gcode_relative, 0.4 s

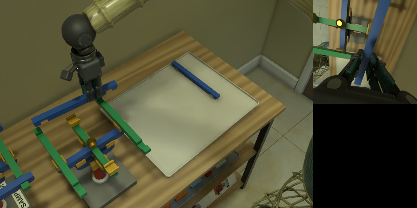R 848 48 335, -1 0 -100, 80 -60 -1, 19. Base. Camera 420 650 1147, 22 -59 -78, -94 -34 0

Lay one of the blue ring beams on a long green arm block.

G91 G1 X15.3 Y14.4 Z-18.8 A-0.4 B-0.3 C5.0 S9.5
